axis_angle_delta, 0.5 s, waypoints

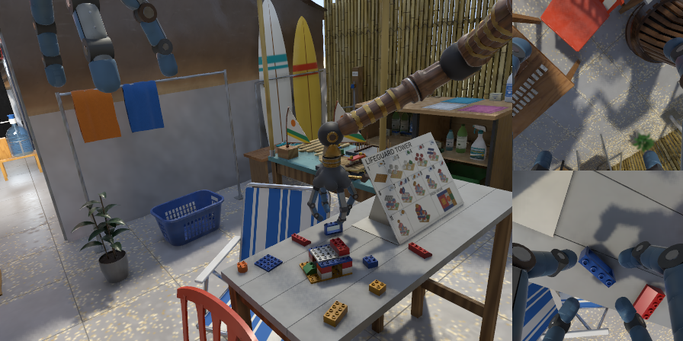R 647 -281 76, -1 0 -100, 42 91 0, 75, tips 0 -47 179, 48 0 179, 0 47 179, -48 0 178. L 368 478 634, 0 0 -100, 0 -100 0, 195, tips 0 110 179, 110 0 179, 0 -110 179, -110 0 179. Base. Camera -65 572 642, 75 -57 -33, -63 -77 -10

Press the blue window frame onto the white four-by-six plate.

right position: 0.0 -0.1 -0.6; rotation: -0.43 -0.90 -0.11 0.3; gripper: 7.5; thumb: 0.0 0.0 0.0; index: 0.0 0.0 0.0; middle: 0.0 0.0 0.0; ring: 0.0 0.0 0.0
left position: 0.0 0.0 0.0
base: 0.0 0.0 0.0
